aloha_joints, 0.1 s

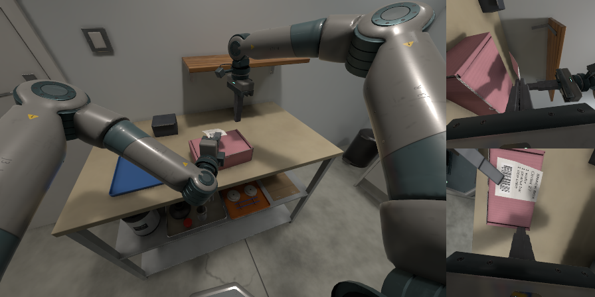R joints 120 25 -121 76 -60 82 -60, 700 -199 156, 0 -1 -100, 98 19 0, 0. L joints 102 6 -118 130 4 -97 -150, 608 -96 142, 93 -34 -12, 12 -4 99, 0. Torso joints 531. Base. Camera 139 -19 485, 75 -16 -65, -21 -98 0
[1.779, 0.113, -2.065, 2.262, 0.064, -1.699, -2.624, 0.00, 2.095, 0.441, -2.109, 1.331, -1.046, 1.426, -1.041, 0.00, 0.531, 0.000, 0.000, 0.000]

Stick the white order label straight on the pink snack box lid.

[1.756, 0.034, -2.038, 2.249, 0.100, -1.778, -2.625, 0.00, 2.095, 0.441, -2.109, 1.331, -1.046, 1.426, -1.041, 0.00, 0.531, 0.000, 0.000, 0.000]
